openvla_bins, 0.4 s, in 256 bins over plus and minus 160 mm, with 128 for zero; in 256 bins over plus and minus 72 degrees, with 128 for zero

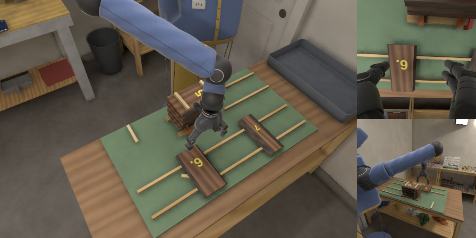R 110 82 1047, -1 58 81, 85 -43 31, 134, tips 0 -79 177, 15 78 178, -15 78 179. Base. Camera 1032, 1 -60 -80

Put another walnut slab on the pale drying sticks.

120 201 126 128 127 126 225 128 128 128 128 128 128 128 128 128 128 128 128
